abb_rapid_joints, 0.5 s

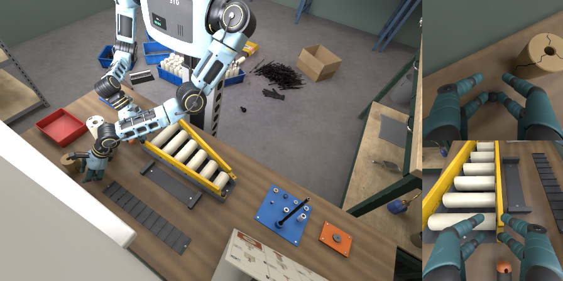R joints 5 13 -35 105 47 -76 37, 363 45 859, 0 67 -75, 100 0 0, 26, tips 19 -21 131, 19 21 131, -19 21 131, -19 -22 131. L joints 35 -6 -41 48 15 -45 96, 603 -33 788, 50 -29 -82, -50 -87 0, 30, tips 19 23 131, 19 -23 131, -19 -14 130, -19 15 130. Torso joints 770. Base. Camera 688 527 1555, -53 -29 -80, -56 83 7
T_ROB_R: MoveAbsJ [4.9,12.8,-35.0,105.1,46.6,-75.5,36.5], vmax, fine, tool0;
T_ROB_R: g_MoveTo 25.8;
T_ROB_R: Set_thumb [18.6,-21.0,131.0];
T_ROB_R: Set_index [18.6,20.9,130.9];
T_ROB_R: Set_middle [-18.6,21.2,130.8];
T_ROB_R: Set_ring [-18.6,-21.6,130.8];
T_ROB_L: MoveAbsJ [35.3,-6.1,-40.9,47.8,15.2,-44.5,95.9], vmax, fine, tool0;
T_ROB_L: g_MoveTo 29.5;
T_ROB_L: Set_thumb [18.6,22.8,131.4];
T_ROB_L: Set_index [18.6,-22.9,131.3];
T_ROB_L: Set_middle [-18.6,-14.1,130.2];
T_ROB_L: Set_ring [-18.6,14.7,130.3];
Set_torso [769.9];
Set_base [0.0,0.0,0.0];

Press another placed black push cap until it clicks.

T_ROB_R: MoveAbsJ [4.2,12.7,-35.4,101.9,46.9,-72.8,34.0], vmax, fine, tool0;
T_ROB_R: g_MoveTo 25.9;
T_ROB_R: Set_index [18.6,20.8,131.0];
T_ROB_R: Set_middle [-18.6,21.7,131.7];
T_ROB_R: Set_ring [-18.6,-22.3,130.6];
T_ROB_L: MoveAbsJ [35.7,-6.3,-40.8,46.9,15.4,-44.2,95.6], vmax, fine, tool0;
T_ROB_L: g_MoveTo 29.6;
T_ROB_L: Set_index [18.6,-22.8,131.2];
T_ROB_L: Set_middle [-18.6,0.2,124.4];
T_ROB_L: Set_ring [-18.6,0.5,124.8];
